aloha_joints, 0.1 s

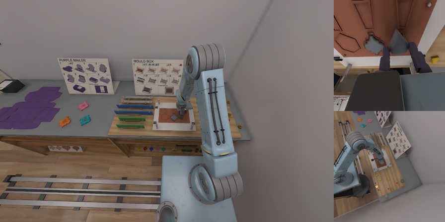R joints -15 42 -2 118 0 22 -8, 498 100 66, 1 1 -100, 17 -99 0, 38. Torso joints 524. Base. Head 1 54. Camera 13 186 742, 59 1 -80, 2 -100 0
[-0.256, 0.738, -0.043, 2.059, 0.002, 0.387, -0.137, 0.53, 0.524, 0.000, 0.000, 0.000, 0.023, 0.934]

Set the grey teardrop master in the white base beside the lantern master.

[-0.259, 0.756, -0.059, 2.118, 0.090, 0.309, -0.036, 0.45, 0.524, 0.000, 0.000, 0.000, 0.022, 0.934]
